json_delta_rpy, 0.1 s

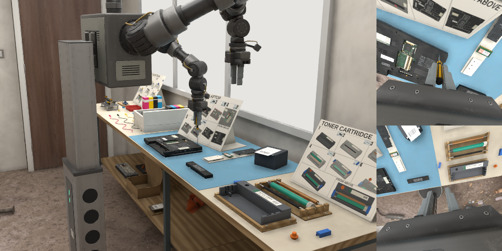R 448 -291 1242, 0 0 -100, 0 -100 0, 30. L 554 200 957, -1 -1 -100, 17 -98 0, 14. Base. Camera -498 -1609 1457, 47 85 -24, 88 -48 0

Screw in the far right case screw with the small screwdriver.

{"left": {"position": {"x": -0.4, "y": 0.7, "z": 0.0}, "rotation": {"roll": 0.1, "pitch": 0.0, "yaw": -12.2}, "grip": 0.00}}
